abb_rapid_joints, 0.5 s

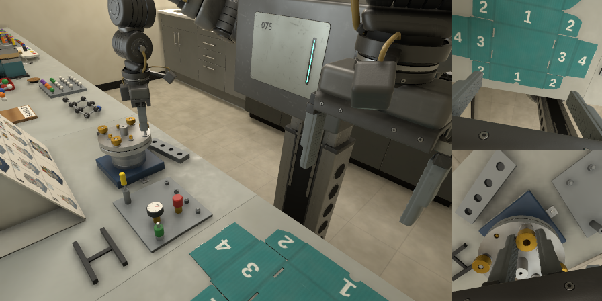R joints 122 33 -125 133 -61 9 -154, 407 -240 153, 0 0 -100, 38 93 0, 24. L joints -26 139 40 121 -67 37 157, 424 346 323, 0 0 -100, 0 -100 0, 110. Torso joints 752. Base. Camera 697 438 517, -56 -63 -53, -76 65 3
T_ROB_R: MoveAbsJ [121.7,33.1,-124.9,132.9,-60.8,8.6,-153.9], vmax, fine, tool0;
T_ROB_R: g_MoveTo 24.4;
T_ROB_L: MoveAbsJ [-26.1,139.2,40.3,120.6,-67.2,37.4,156.8], vmax, fine, tool0;
T_ROB_L: g_MoveTo 110.0;
Set_torso [751.9];
Set_base [0.0,0.0,0.0];

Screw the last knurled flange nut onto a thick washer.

T_ROB_R: MoveAbsJ [119.8,32.7,-125.2,132.6,-60.6,6.7,-153.9], vmax, fine, tool0;
T_ROB_R: g_MoveTo 0.4;
T_ROB_L: MoveAbsJ [-26.2,139.2,40.2,120.4,-67.2,37.4,156.7], vmax, fine, tool0;
